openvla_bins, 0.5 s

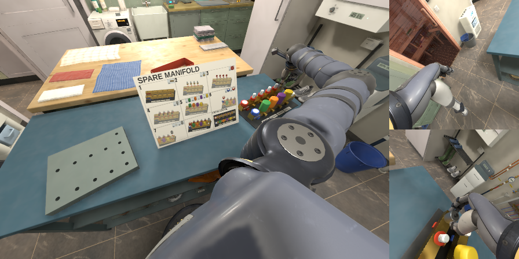R 515 -272 765, 0 61 79, 79 -49 38, 22, tips 8 29 123, 24 65 125, 7 67 124, -10 41 58, -21 40 53. L -568 409 43, 0 61 79, 96 22 -16, 96, tips 15 12 123, 21 -106 124, 4 -106 125, -12 -107 122, -28 -104 102. Base. Head -45 52. Camera 522, 0 -61 -79

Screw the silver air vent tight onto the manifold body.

128 128 128 129 141 146 17 128 126 130 128 129 129 128 129 129 128 129 127 128 129 127 128 128 128 128 128 128 255 128 128 128 128 128 128 128 128 128 128 128 128 128 128 128 128 128 128 128 128
